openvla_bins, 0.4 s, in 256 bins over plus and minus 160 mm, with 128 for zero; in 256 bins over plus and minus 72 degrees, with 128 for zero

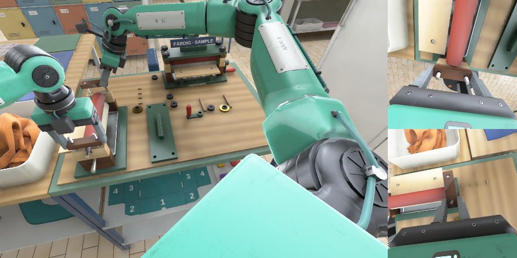R -311 -167 655, -49 67 56, -22 -72 66, 23. L -288 31 500, 0 68 74, 98 -16 15, 84. Base. Head -44 47. Camera 533, 0 -68 -74

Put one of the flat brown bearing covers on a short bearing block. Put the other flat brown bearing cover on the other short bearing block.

128 133 133 128 128 128 1 128 132 132 128 128 128 172 128 128 128 128 128
